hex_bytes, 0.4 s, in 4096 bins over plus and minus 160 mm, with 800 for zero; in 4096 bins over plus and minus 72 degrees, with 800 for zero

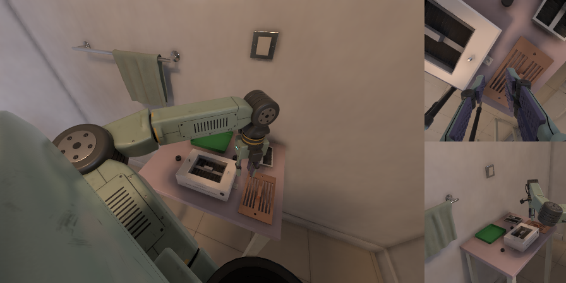R 114 437 323, 0 100 0, 98 -1 20, 34. Base. Camera 556, 0 68 73, 100 0 0

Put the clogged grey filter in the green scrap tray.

A5F4B07417FE806439B81800800800
